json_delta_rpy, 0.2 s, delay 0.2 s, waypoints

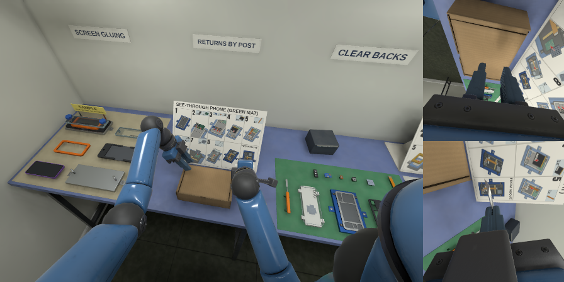R 496 -262 185, 66 -35 -66, 65 -18 74, 0. L 592 -57 150, -22 -45 -87, 90 -44 0, 28. Base. Camera 106 -21 830, 64 -18 -75, -27 -96 0

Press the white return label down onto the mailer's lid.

{"right": {"position": {"x": 3.2, "y": 46.6, "z": -12.1}, "rotation": {"roll": -0.1, "pitch": -4.4, "yaw": -1.0}, "grip": 0.03}, "left": {"position": {"x": -0.9, "y": 0.1, "z": -0.3}}, "base": {"forward": 0.2, "left": 0.3, "turn_left": 0.0}}
